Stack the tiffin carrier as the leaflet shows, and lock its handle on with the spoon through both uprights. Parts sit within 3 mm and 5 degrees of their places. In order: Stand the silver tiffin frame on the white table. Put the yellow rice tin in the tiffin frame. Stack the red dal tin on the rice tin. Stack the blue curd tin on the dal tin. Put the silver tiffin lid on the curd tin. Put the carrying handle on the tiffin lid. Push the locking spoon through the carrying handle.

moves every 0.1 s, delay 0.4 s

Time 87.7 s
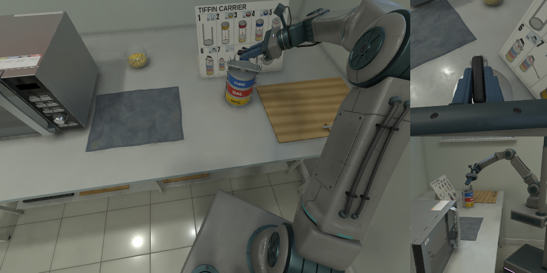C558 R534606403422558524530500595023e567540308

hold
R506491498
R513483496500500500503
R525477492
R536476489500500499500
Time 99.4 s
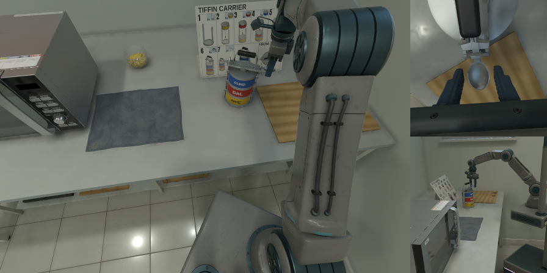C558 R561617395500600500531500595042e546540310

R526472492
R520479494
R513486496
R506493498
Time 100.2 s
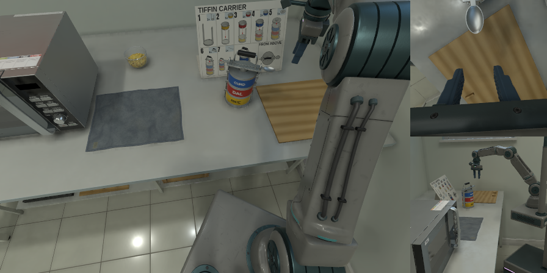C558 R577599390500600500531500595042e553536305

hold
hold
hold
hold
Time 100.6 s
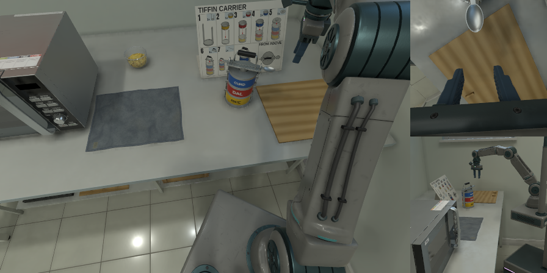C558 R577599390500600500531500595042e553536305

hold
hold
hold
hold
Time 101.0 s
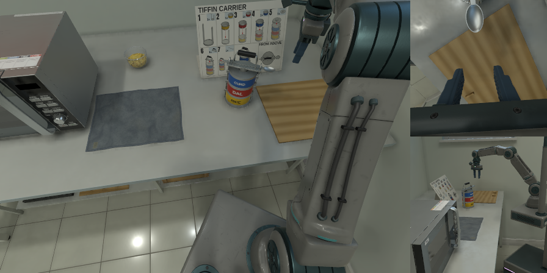C558 R577599390500600500531500595042e553536305

done
